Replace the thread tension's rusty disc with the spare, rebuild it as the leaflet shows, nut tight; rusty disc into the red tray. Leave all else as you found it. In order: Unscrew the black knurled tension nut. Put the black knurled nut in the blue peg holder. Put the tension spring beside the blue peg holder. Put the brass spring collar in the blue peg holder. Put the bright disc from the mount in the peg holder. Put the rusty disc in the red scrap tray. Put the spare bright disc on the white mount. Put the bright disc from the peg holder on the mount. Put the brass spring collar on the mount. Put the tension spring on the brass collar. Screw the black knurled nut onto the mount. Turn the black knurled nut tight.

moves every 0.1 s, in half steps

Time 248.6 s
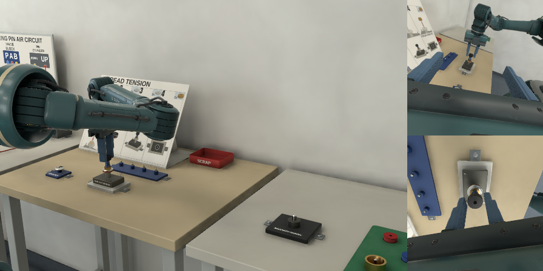C518 R424627594500600500460500408032e471583536 L352591626592507462463493407110e269617586

R500500500500526500500
hold
R500502500500500500468
hold
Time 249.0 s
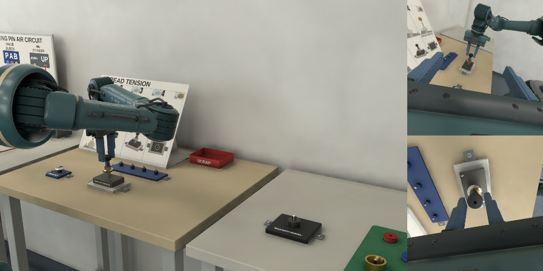C518 R424627594500600500449500414032e471584536 L352591626592507462463493407110e269617586

hold
hold
R500500500500492500500
R500500500498454500500
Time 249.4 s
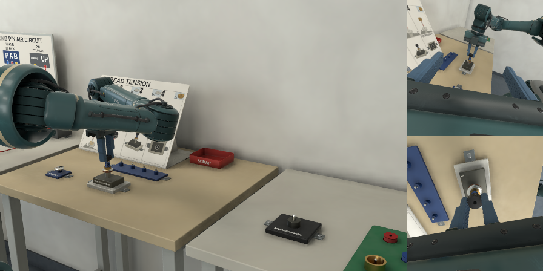C518 R424627594500600500451500413023e471584536 L352591626592507462463493407110e269617586

R500500500498414502500
R500500500498392502500
R500498500500388504500
R500498500498388504500
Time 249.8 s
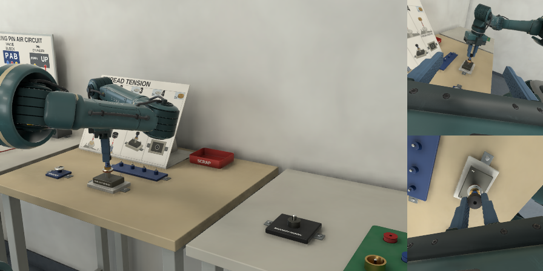C518 R424627594500600500520500402023e472582536 L352591626592507462463493407110e269617586

R500498502498388502500
R500498502498388502500
R500498502498388502500e502486502
R500498502498390502500
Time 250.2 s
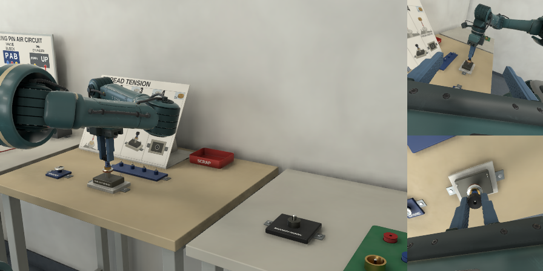C518 R424627594500600500585500447023e472580536 L353591625592507462463493407110e269617586

R500500502498386502500
R500498502498386502500
R498498502500388502500
R498498504500386502500
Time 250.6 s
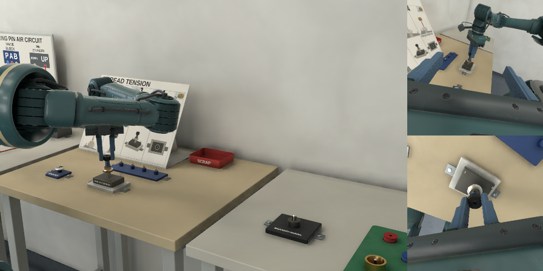C518 R425627594501600500596499526023e472578536 L352591626592507462463493407110e269617586

R498498502500388504500
R496498502498388504500
R496498502498386504500
R496498502498388504500
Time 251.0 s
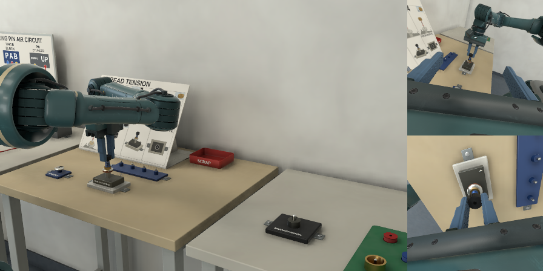C518 R425627594501600500547499588023e473577536 L353591626592507462463493407110e269617586

R496498502498388504500
R496498502498386504500e502490500
R496498500496386504500
R496498500496386504500
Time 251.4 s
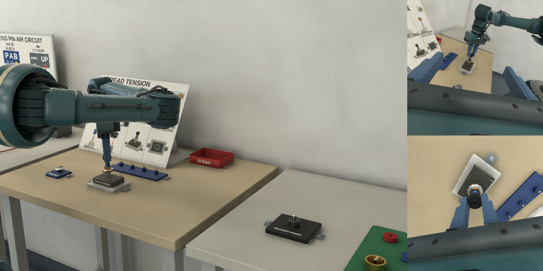C518 R425627594501600501477499597022e473575536 L353591626592507462463493407110e269617586

R496498500496386504500
R496498500496388502500
R496498500496388502500
R498498498496388502500
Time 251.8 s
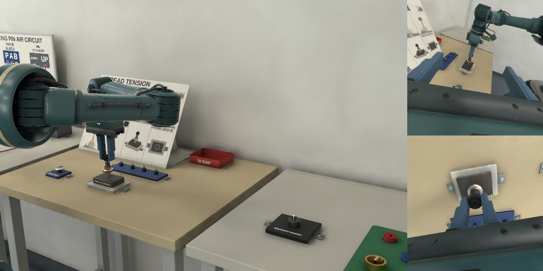C518 R425627594500600501409500541022e473574536 L353591626592507462463493407110e269617585

R498498498498386502500
R498498498498386502500
R498498498498396502500
R498498498498434502500
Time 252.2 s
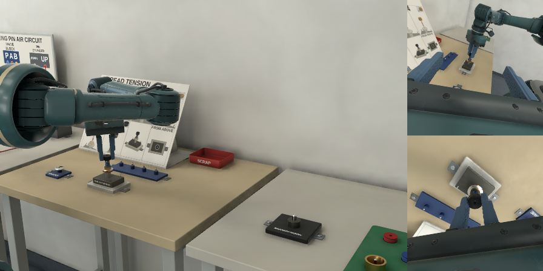C518 R424627594500600501407501462022e473574537 L352591626592507462463493407110e269617586

R500498498498474502500e500490502
hold
hold
R500500498498502500510
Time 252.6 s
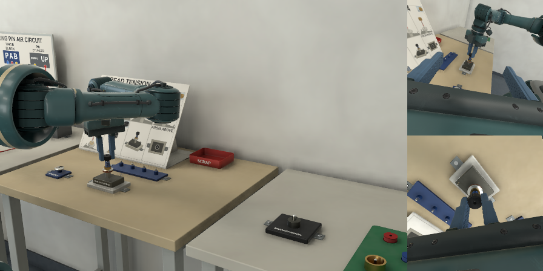C518 R424627594500600501413501452022e473572537 L352591626592507462463493407110e269617586

hold
hold
hold
R500500502500508500500
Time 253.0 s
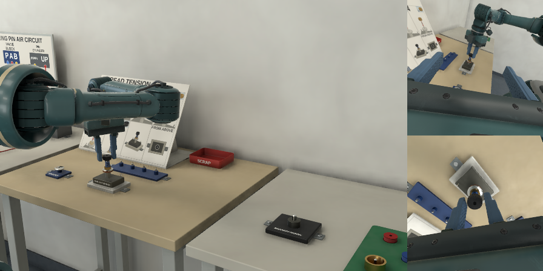C518 R424627594500600500412500452032e473572537 L352591626592507462463493407110e269617586

R500500500500546500500
R500500500500586500500
R500500500500608498500
R500500500502612498500
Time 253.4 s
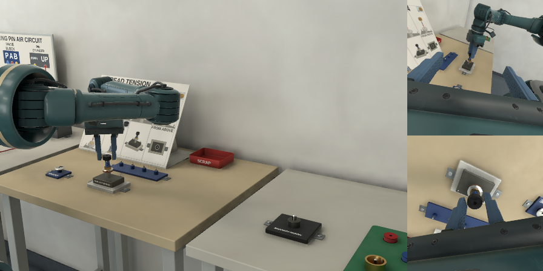C518 R424627594500600500400500503032e473573537 L352591626592507462463493407110e269617586

R500500500502612498500
R500500500500612498500
R500500500500612498500
R500500500500612498500
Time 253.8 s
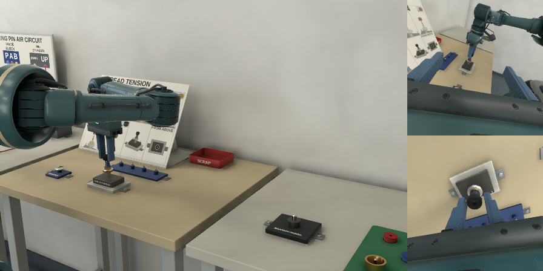C518 R424627594500600500433500574032e473575537 L352591626592507462463493407110e269617586

R500500500502614498500
R500500500502612498500
R498500500502612498500e500500500
R500500500500612498500
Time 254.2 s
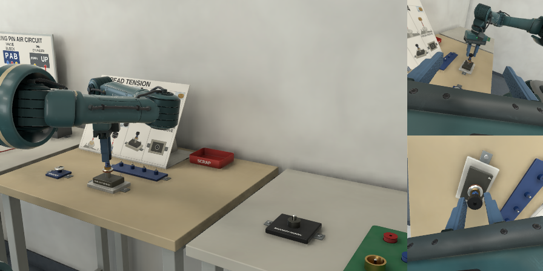C518 R424627594500600500509500600032e473576537 L352591626592507462463493407110e269617586

R500500500500614498500
R500500500500614498500
R500500500502612498500
R500500500502612498500
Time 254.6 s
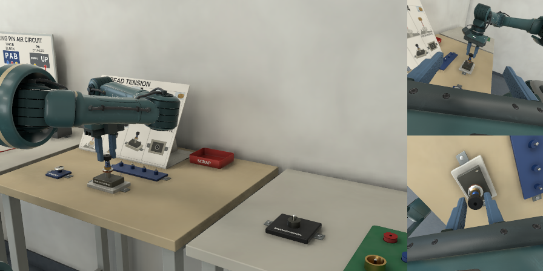C518 R424627594500600500573500569032e472577537 L352591626592507462463493407110e269617586

R500500500502612498500
R500500500500612498500
R500500500500612498500
R500500500500612498500
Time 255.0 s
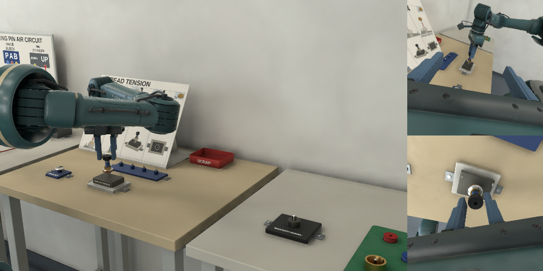C518 R424627594500600500599500484032e472579536 L352591626592507462463493407110e269617586

R500500500502612498500e500500500
R500500500502612498500
R500500500500612498500
R500500500500612498500
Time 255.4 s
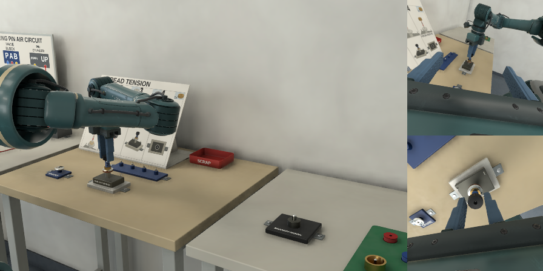C518 R424627594500600500556500417032e472580536 L352591626592507462463493407110e269617586

R500500500500612498500
R498500500500612498500
R498500500500614498500
R500500500500606498500
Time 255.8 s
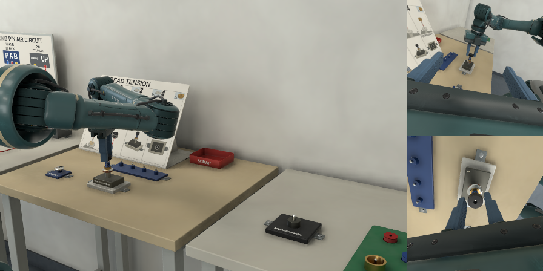C518 R424627594500600500477500403032e471582536 L352591626592507462463493407110e269617586

R500500500502566498500
R500500500502526500500
R500500500500504500500
R500500500498500500468
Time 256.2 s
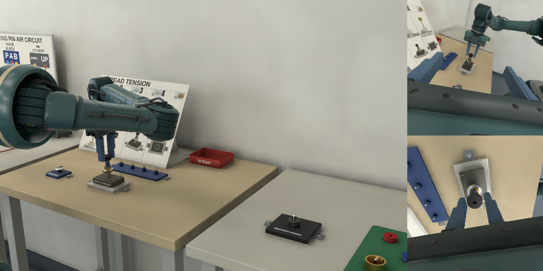C518 R424627594500600500449500414032e471583536 L352591626592507462463493407110e269617586

hold
hold
hold
R500500500500492500500
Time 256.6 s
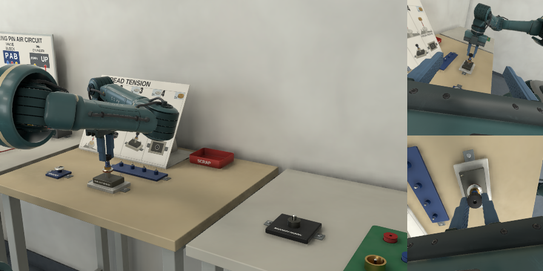C518 R424627594500600500449500414024e471583536 L352591626592507462463493407110e269617586

R500500500500454500500
R500500500500412502500
R500500500500392502500
R502500500500388502500
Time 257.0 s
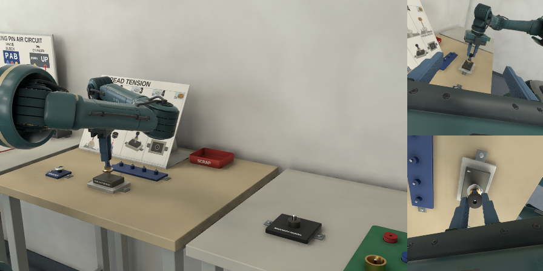C518 R424627594500600500499500400024e471582536 L352591625592507462463493407110e269617586

R502500500498388502500
R500500502498388502500
R500500502498386502500
R500500502498388502500e502484502
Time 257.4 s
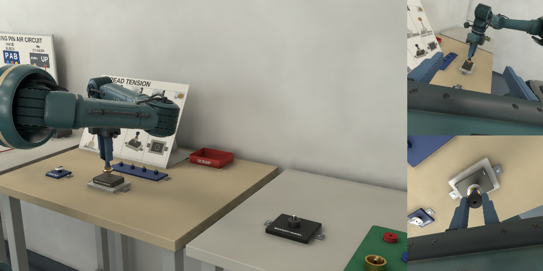C518 R424627594500600500572500431024e472581536 L352591625592507462463493407110e269617586

R500500504498388502500
R500500504498388502500
R498500504500388504500
R498500504500388504500
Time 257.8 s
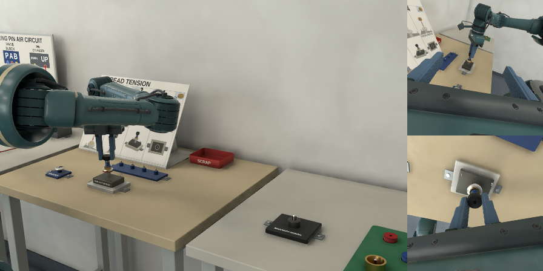C518 R424627594501600499600499506024e472578536 L352591625592507462463493407110e269617586

R498500504500386504500
R496500504500388504500
R496500504500388504500
R496500504500388504500
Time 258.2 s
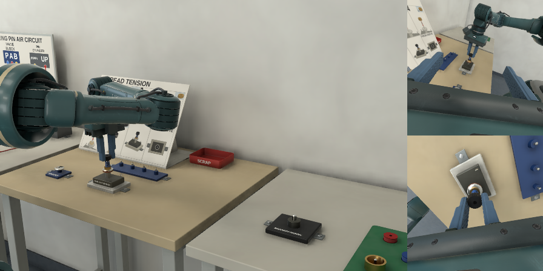C518 R425627594501600500564499577024e473577536 L353591625592507462463493407110e269617586

R494500502498388504500
R494500502498386504500
R494500502498386504500
R494500500498388504500
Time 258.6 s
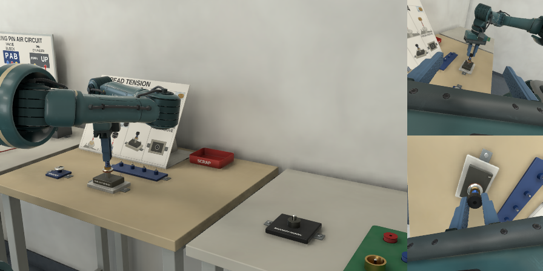C518 R425627594501600501488499599024e473576536 L353591626592507462463493407110e269617586

R494500500496386504500
R494500500496388504500
R496500500496388504500e500486504
R496500498498388502500
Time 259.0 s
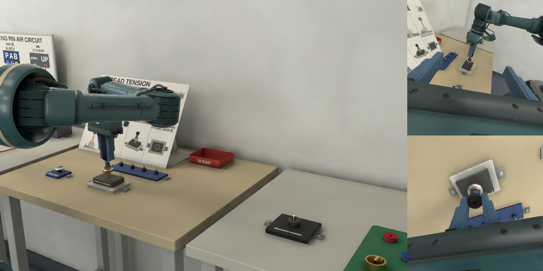C518 R425627594500600500419500558024e473574537 L353591626592507462463493407110e269617586

R496500498498388502500
R496500498498388502500
R498500498498386502500
R498500498498394502500
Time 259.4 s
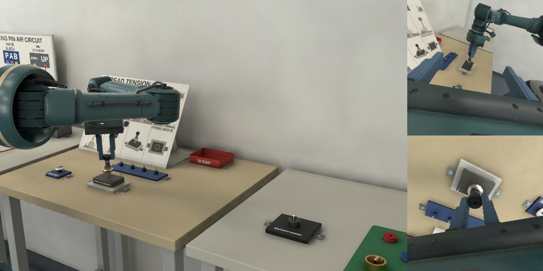C518 R424627594501600501402501481024e473573537 L352591626592507462463493407110e269617586

R498500498498432502500
hold
hold
hold
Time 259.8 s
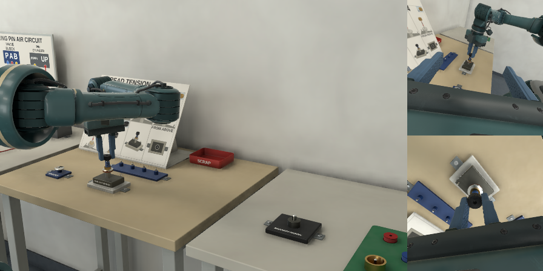C518 R424627594501600501412501452024e473573537 L352591626592507462463493407110e269617586

R500500498498500502510
R500500498498500502508
hold
hold
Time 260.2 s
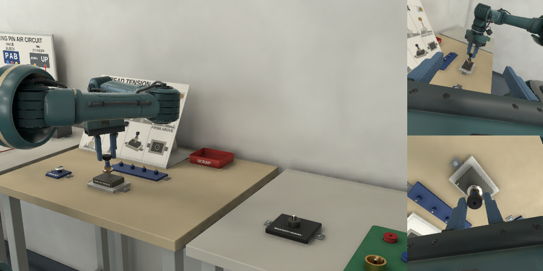C518 R424627594500600500412500452032e473573537 L352591626592507462463493407110e269617586

R500500500500524498500
R500500500500564498500
R498500500500594498500
R500500500502606498500
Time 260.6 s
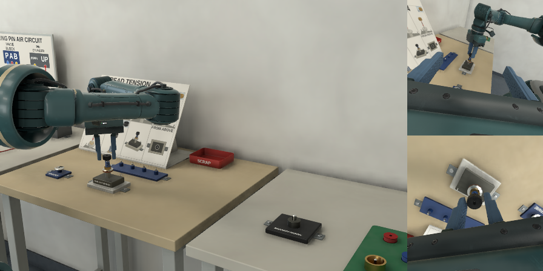C518 R424627594500600500401500490032e473573537 L352591626592507462463493407110e269617586

R500500500502606498500
R500500500500606498500
R500500502500608500500
R500500502502606498500
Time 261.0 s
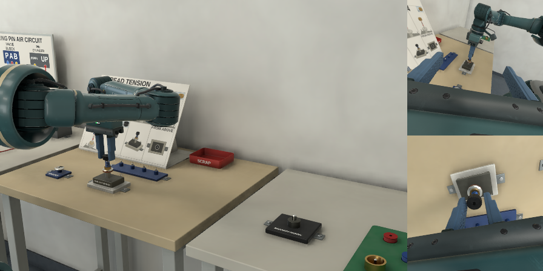C518 R424627594500600500416500555032e473575537 L352591626592507462463493407110e269617586

R500500500502606498500e500498500
R500500498500606498500
R500500500500608498500
R500500500500606498500
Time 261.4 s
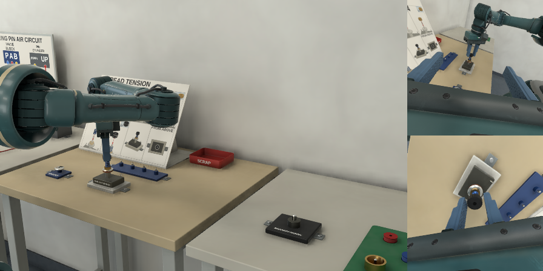C518 R424627594500600500479500598032e473575537 L352591626592507462463493407110e269617586

R500500500502606498500
R500500500502606498500
R500500500502606498500
R500500500500606498500
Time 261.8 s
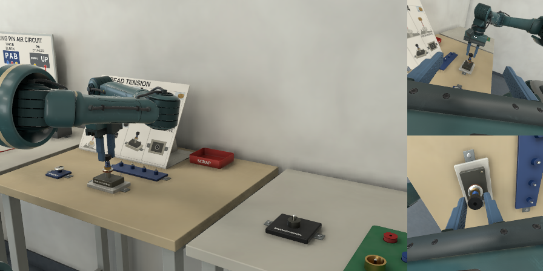C518 R424627594500600500561500579032e472577537 L352591626592507462463493407110e269617586

R500500500500606498500
R500500500502606498500
R498500500502606498500
R498500500502606498500e500500500
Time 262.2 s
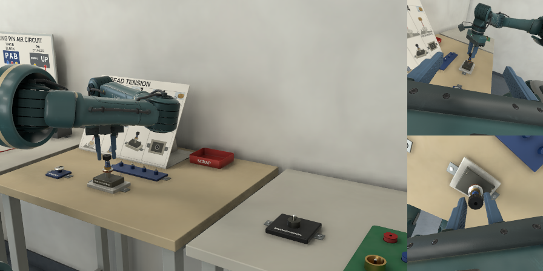C518 R424627594500600500599500514032e472579537 L352591626592507462463493407110e269617586

R500500500500606498500
R500500500500606498500
R500502500500608500500
R500500500502606498500
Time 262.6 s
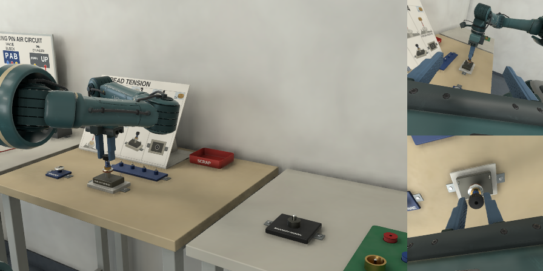C518 R424627594500600500586500449032e472580537 L352591626592507462463493407110e269617586

R500500500502606498500
R500500500500606498500
R500500500500584498500
R500500500500542500500
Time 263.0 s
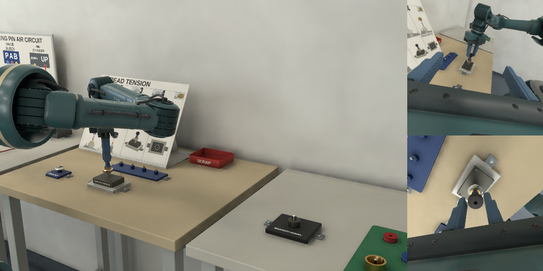C518 R424627594500600500522500402032e472581536 L352591626592507462463493407110e269617586

hold
hold
R500500500500500500468
hold
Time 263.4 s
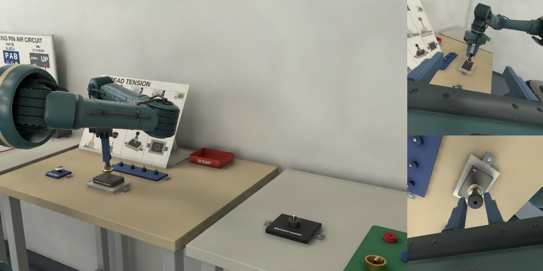C518 R424627594500600500516500401030e472582536 L352591626592507462463493407110e269617586

hold
hold
hold
hold
R500500502500476500500
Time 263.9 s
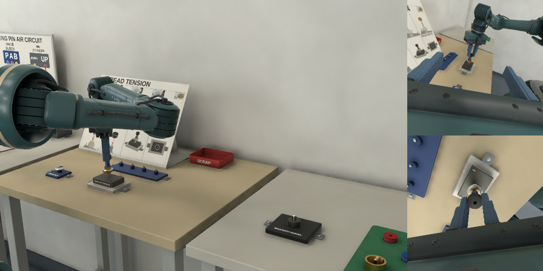C518 R424627594500600500516500401024e472582536 L352591626592507462463493407110e269617586

R500500502500434500500
R500500502500404502500
R500500502500394502500
R500500502500392502500
